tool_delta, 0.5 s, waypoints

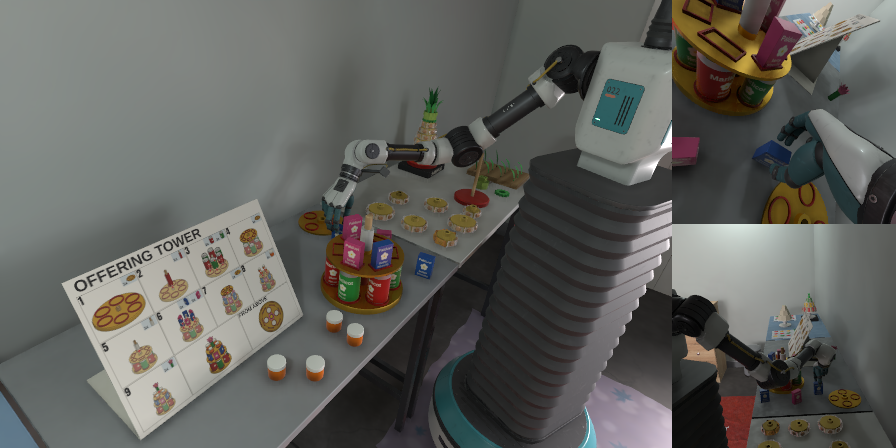R 52 651 1114, 1 100 0, -56 0 -83, 37, tips 15 21 124, 24 73 126, 6 73 125, -10 41 66, -21 39 60. Base. Camera 721, 3 50 86, 100 -6 0

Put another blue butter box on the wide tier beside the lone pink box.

R500500516500500500500t500500500i500500500m500500500r500500500l500500500 B500500500
